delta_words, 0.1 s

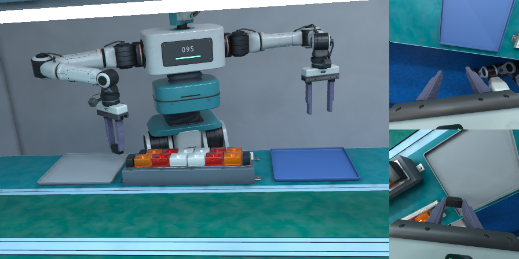R -332 584 1541, 0 100 1, -73 -1 68, 46. L 441 520 1620, 1 100 0, -98 1 -17, 70. Base. Camera 659, -2 33 94, 100 7 0

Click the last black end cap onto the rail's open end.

R right 53 up 3 cw 6 close 10 L right 0 tipaway 0
